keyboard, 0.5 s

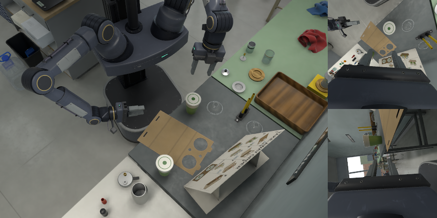R -98 1199 674, 96 17 23, -16 98 -6, 30. L 152 904 683, -17 97 -19, 98 18 5, 56. Base. Camera 1911, 1 87 49, 100 -1 0

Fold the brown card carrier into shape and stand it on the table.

R> d38 f27 w13 i3 e2 l8 L> d14 r1 s3 k4 q4 j6
